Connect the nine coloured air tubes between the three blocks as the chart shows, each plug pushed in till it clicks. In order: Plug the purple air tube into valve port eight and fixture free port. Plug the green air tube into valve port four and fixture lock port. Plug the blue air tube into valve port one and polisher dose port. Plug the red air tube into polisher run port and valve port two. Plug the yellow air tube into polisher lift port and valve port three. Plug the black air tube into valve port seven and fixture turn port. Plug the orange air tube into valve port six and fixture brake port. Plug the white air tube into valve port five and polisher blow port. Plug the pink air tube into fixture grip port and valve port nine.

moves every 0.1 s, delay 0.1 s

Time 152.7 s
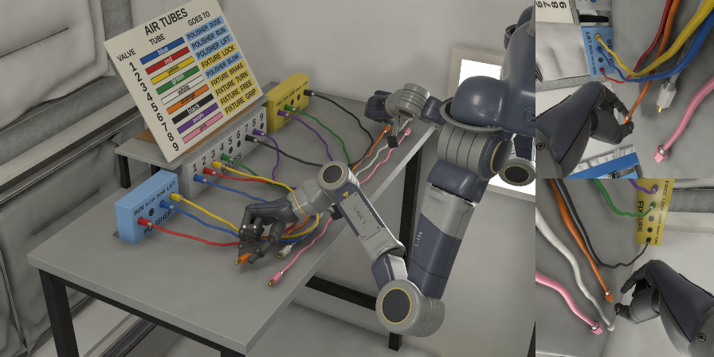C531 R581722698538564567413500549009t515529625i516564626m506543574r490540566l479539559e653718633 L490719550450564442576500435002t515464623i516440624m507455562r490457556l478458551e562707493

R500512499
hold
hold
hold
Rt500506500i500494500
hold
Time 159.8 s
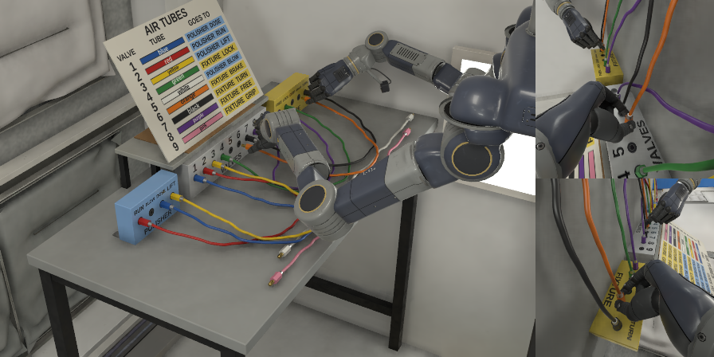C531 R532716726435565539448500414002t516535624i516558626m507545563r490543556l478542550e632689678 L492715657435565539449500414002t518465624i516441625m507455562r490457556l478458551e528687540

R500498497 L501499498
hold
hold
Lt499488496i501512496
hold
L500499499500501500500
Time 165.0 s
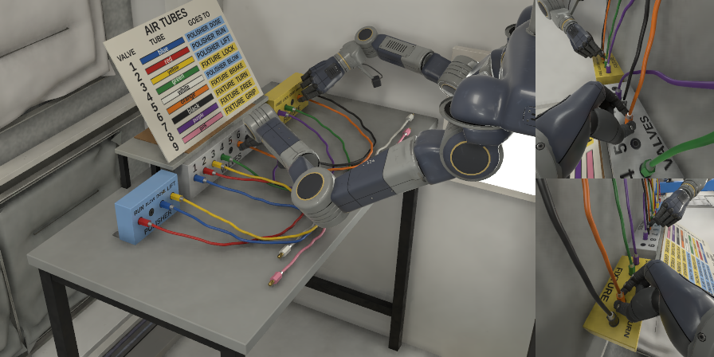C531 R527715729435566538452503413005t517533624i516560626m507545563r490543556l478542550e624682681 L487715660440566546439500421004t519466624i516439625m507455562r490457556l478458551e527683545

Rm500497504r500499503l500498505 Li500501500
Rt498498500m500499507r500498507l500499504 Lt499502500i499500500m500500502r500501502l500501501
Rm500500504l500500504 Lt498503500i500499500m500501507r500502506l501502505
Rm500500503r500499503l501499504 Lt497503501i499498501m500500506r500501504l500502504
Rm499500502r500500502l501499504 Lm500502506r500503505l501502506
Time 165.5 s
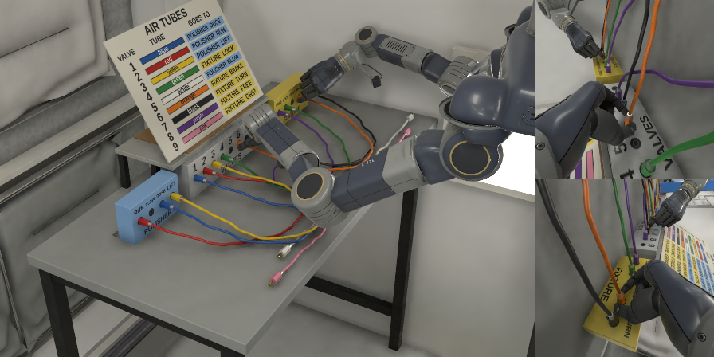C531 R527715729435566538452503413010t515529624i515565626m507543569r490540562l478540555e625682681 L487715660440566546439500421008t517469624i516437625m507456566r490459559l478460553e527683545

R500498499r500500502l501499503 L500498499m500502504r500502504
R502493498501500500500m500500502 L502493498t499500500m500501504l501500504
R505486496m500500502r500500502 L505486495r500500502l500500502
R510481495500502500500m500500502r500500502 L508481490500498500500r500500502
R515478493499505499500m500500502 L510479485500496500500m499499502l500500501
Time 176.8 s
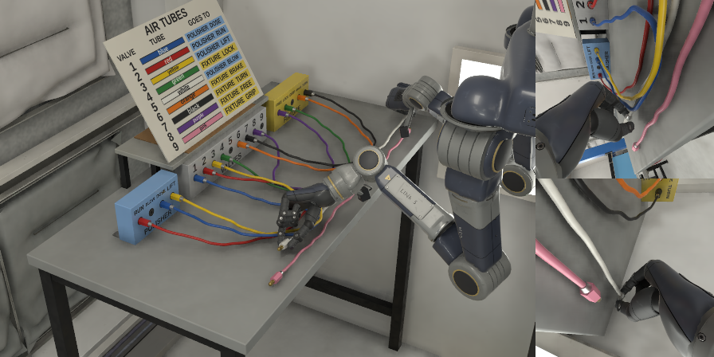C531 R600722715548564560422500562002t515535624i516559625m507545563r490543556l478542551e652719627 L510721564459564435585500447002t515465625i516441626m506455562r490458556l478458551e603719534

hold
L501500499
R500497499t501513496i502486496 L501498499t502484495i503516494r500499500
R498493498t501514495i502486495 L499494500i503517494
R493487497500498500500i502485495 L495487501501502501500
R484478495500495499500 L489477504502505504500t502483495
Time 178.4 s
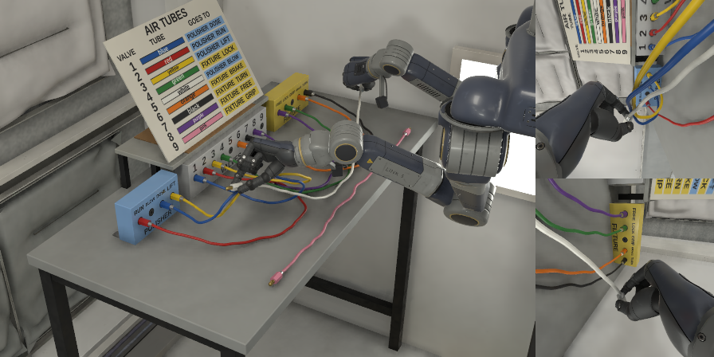C531 R563698706526565571405506529001t515536624i516559626m507545563r490543556l478542551e639703666 L486692574426555461558523422001t514464625i516442626m506455562r490457556l478458551e607700576

L500500498500501501500t504473489i505527488
Lt503480493i503519493r499499499
Lt503483494i503517494
hold
R499499499 Le500494505
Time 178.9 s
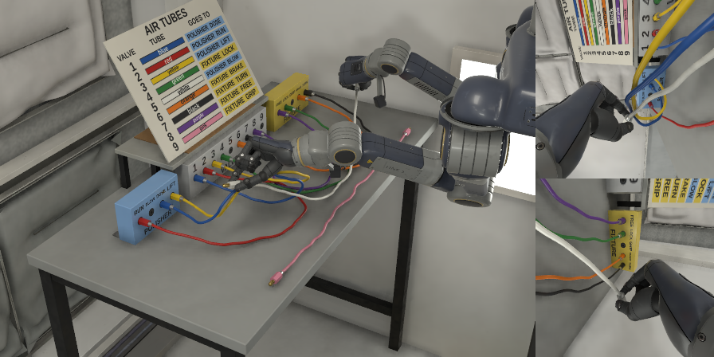C531 R562697705524565572404506527001t515536624i516559626m507545563r490543556l478542551e638702666 L485691574425554462557524421001t513465625i516442626m506455562r490457556l478458551e608697579

R494498496500497500500 L500500500e502486512
R489497493500495501500 Le502480516
R492497494
R497498497500499500500
hold
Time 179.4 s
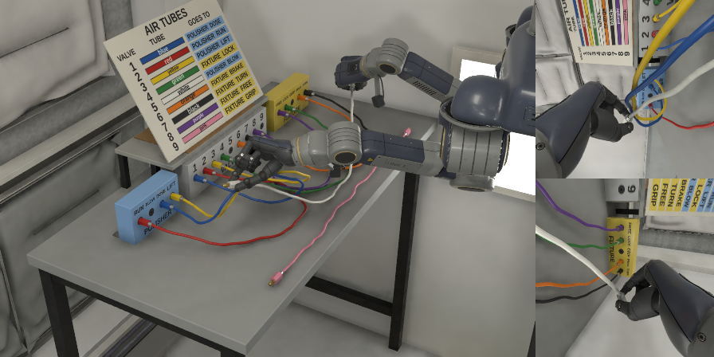C531 R558697704521565573403505523001t515536624i516559626m507545563r490543556l478542551e637702667 L485691575425554462557523421002t513465625i516442626m506455562r489457556l478458551e609691584

hold
hold
hold
R495498496500498500500 L500499499
R491498494500496500500 L500499499500501500500e498498502
R494498495
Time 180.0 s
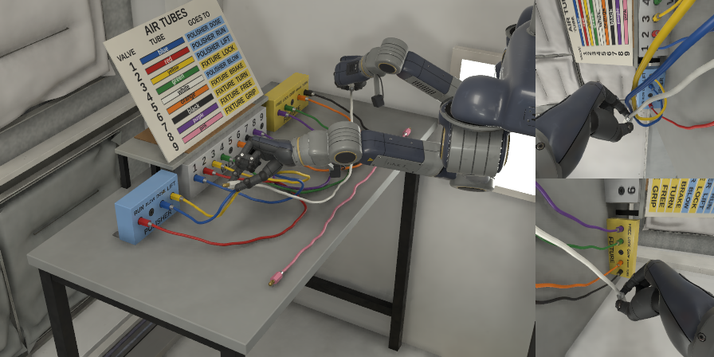C531 R556697703519565573402506520001t515536624i516559626m507545563r490543556l478542551e636701668 L485691575425554462557523421002t513465625i516442626m506455562r489457556l478458551e609691584

hold
hold
R500499499 Lt505482494
L500500499
R497499497500499500500
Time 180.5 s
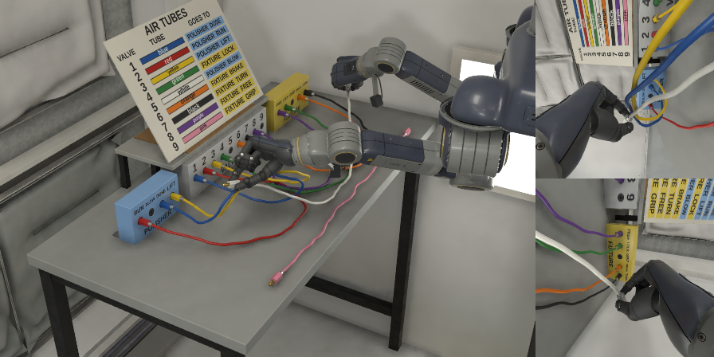C531 R555697703518565573402506519001t515536624i516559626m507545563r490543556l478542551e636701668 L485691575425554463556523421002t514465625i516442626m506455562r489457556l478458551e609690584

R492498494500497500500 Le498507494
R490497493500496501500
hold
hold
hold
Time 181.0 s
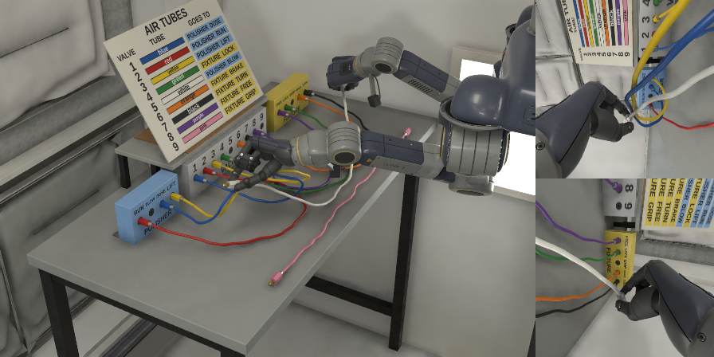C531 R552696701515565574401505515001t515536624i516559626m507545563r490543556l478542551e634700668 L485691575425554463556523421002t514465625i516442626m506455562r489457556l478458551e609692582

L500500499
hold
hold
hold
hold
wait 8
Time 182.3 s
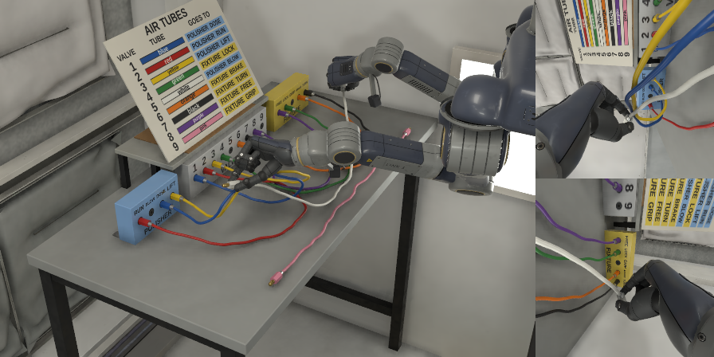C531 R552696701515566574401505515001t515536624i516559626m507545563r490543556l478542551e634700668 L485691575425554463556523421002t514465625i516442626m506455562r489457556l478458551e608692582

hold
hold
hold
hold
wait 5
R500499495 L503501494500501500500
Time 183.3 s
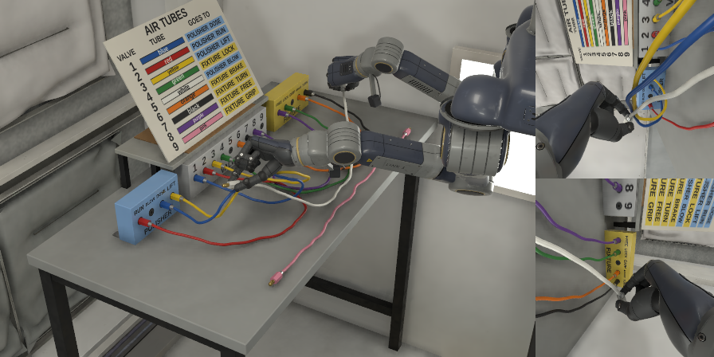C531 R552696701515566574401505515001t515536624i516559626m507545563r490543556l478542551e634700668 L485691575425554463556523421002t514465625i516442626m506455562r489457556l478458551e608692582

R499499491 L505503488499502499500
R499499485 L509506481498504497500e494526477
R499499482 L509506482498504497500e492529472
R499499487 Lt503481493i503518493
L501501498t503477492i503521492
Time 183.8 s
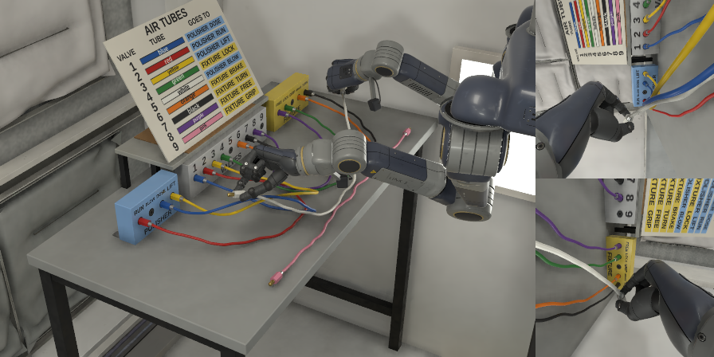C531 R551696695515566574401505515001t515536624i516559626m507545563r490543556l478542551e633701667 L488694568424555465553519417002t514465625i516442626m506455562r489457556l478458551e607702574

Lt502482494i502517494
hold
hold
hold
hold
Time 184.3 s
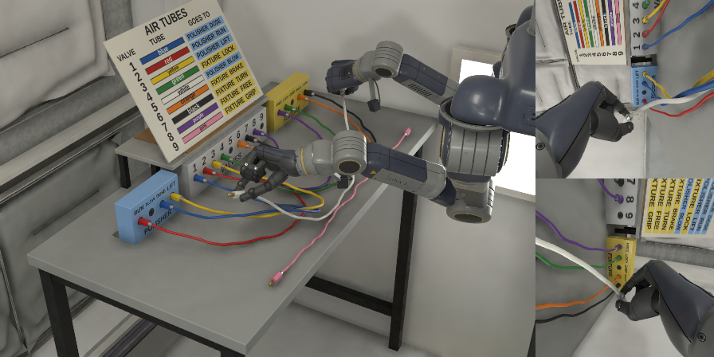C531 R551696695515566574401505515001t515536624i516559626m507545563r490543556l478542551e632701667 L488694569424555465553519417002t513465625i516441626m506455562r489457556l478458551e606702573

hold
hold
hold
hold
hold
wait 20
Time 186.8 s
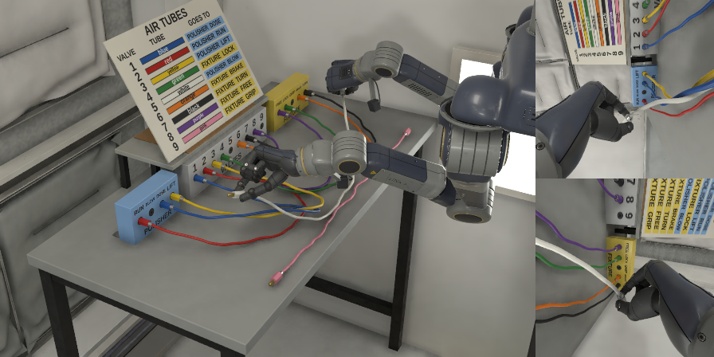C531 R551696695515566574401505515001t515536624i516559626m507545563r490543556l478542551e632701667 L488694568424555465553519417001t513465625i516441626m506455562r489457556l478458551e606702573

hold
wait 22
Lt504483494i503518493
hold
hold
hold
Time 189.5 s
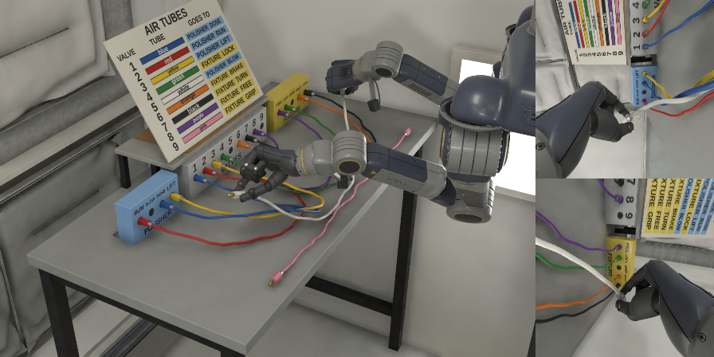C531 R551696695515566574401505515001t515536624i516559626m507545563r490543556l478542551e632701667 L488694568424555465553519417002t514465625i516442626m506455562r489457556l478458551e606702573

hold
hold
hold
hold
hold
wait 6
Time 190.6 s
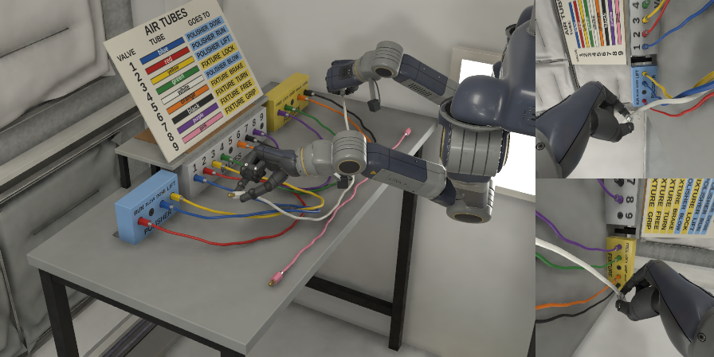C531 R551696695515566574401505515001t515536624i516559626m507545563r490543556l478542551e632701667 L488694568424555465553519417002t514465625i516442626m506455562r489457556l478458551e606702573

hold
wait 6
R500499497 L503501496500502499500
R500499494 L507503492499504498500
R501499490 L512506487498506498500
R501499487 L517508483498508497500
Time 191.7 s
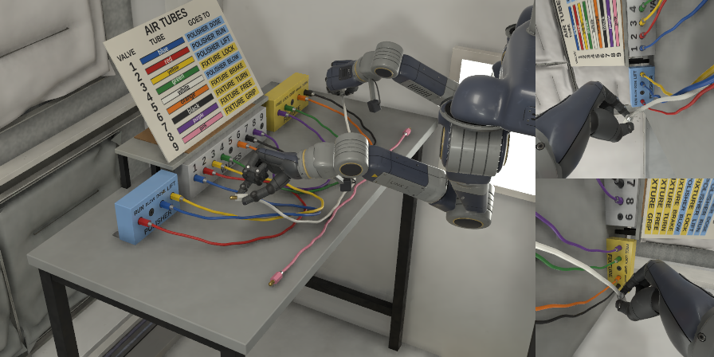C531 R551696694515566574401505515001t515536624i516559626m507545563r490543556l478542551e632701667 L490695567424556467550517415002t514465625i516442626m506455562r489457556l478458551e606704571

R500499485 L520509480497510496500t502480493i503518493
R500499485 L522511479497510496500e502519462
R500499485 L522512479497511495500t503477492i504521491e503518458
R500499485 L522511479497511495500t504475490i505524489e502512466
R500500484 L521510478497510495500t504472488i505527487
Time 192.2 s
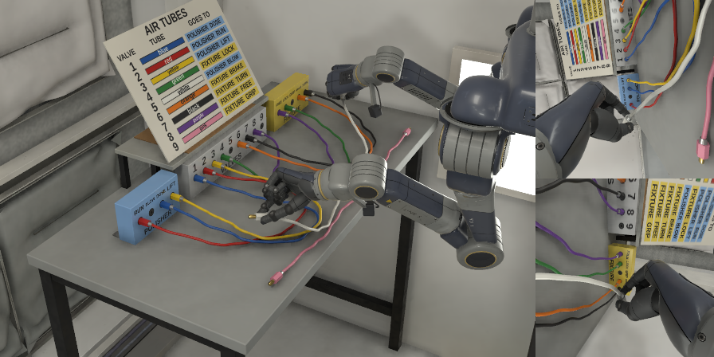C531 R550696686515565574401505515001t515536624i516559626m507545563r490543556l478542551e629701666 L501701555423560480531508405001t513465625i516443626m506455562r489457556l478458551e607715548

R500500485 L521511479496510496500t505469487i506529486
R501499486 L520511480496510496500t505466485i506532484
R501499488 L519510483497510496500
R500500490 L514507486498507496500i506532483
R500499493 L509505491499504497500t506468485
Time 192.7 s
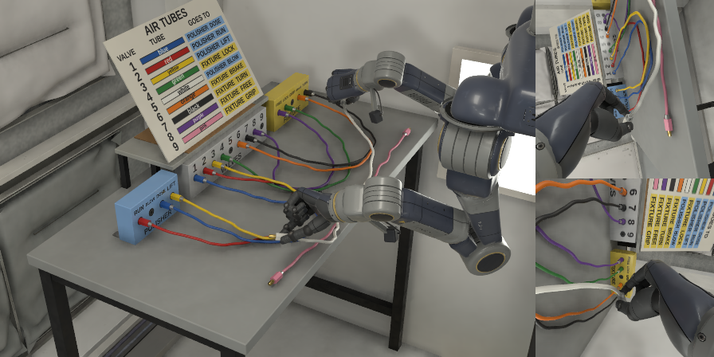C531 R550696679515566574401505515001t515536624i516559626m507545563r490543556l478542551e626702664 L510706546423563489515501401000t513464625i516442626m506455562r489457556l478458551e607715549

L505503495t506471487i505530485
R501499499 Lt505479492i503523490
Lt504484495i502517494
Lt504484495
Li500518493
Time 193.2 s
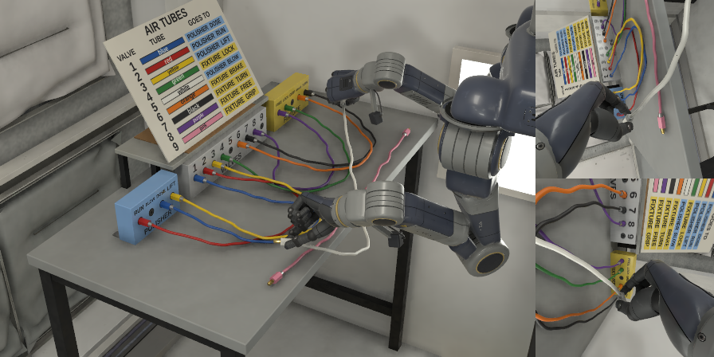C531 R549696678515566574401505515001t515536624i516559626m507545563r490543556l478542551e625702664 L512707545424565490513500401001t513464625i518442627m506455562r489457556l478458551e606715548

hold
hold
hold
hold
hold
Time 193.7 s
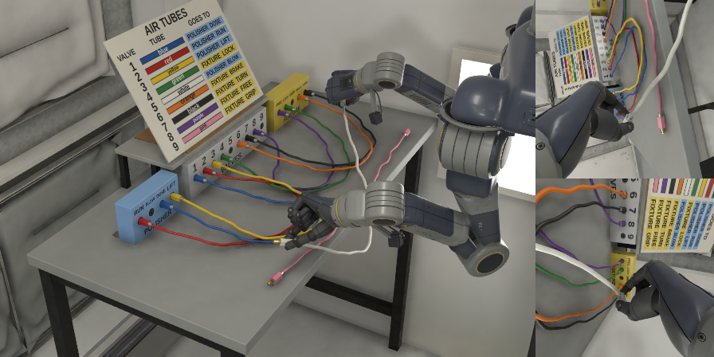C531 R549696678515566574401505515001t515536624i516559626m507545563r490543556l478542551e625702664 L512707545424565490513500401002t514465625i516442626m506455562r489457556l478458551e606715548

hold
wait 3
R497498499500499500500 L496496502500501500500
R493495498500497500500 L489491505500502500500
R488492496500495500500 L480484508500503500500
R483491496500494500500 L474480511500504500500
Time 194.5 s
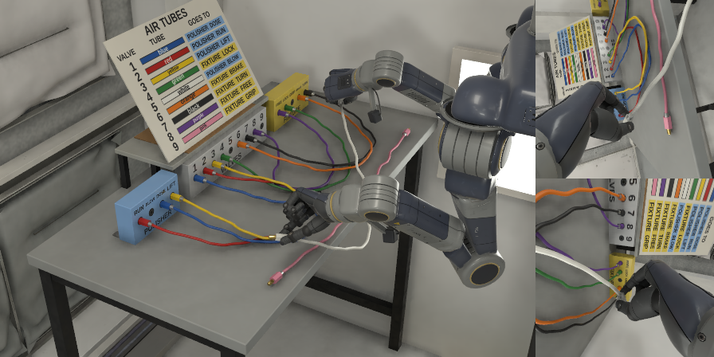C531 R546694678512566575401505511001t515536624i516559626m507545563r490543556l478542551e623700665 L507703547424565492510500401002t514465625i516442626m506455562r489457556l478458551e599719535

R479489495500492500500 L470478514500505500500t502482494e446500425
R476489494500490501500 L465476517501506500500t503479492i504521491e438489440
R474489493500489501500 L461475521501507501500t504475490i505525489e435481454
R472491492500488501500t502515495i503483493 L459479521500508501500t504472489i505528487
R470492489500485501500t503518494i504480492e489488505 L458483521501509501500t504470487i505530485
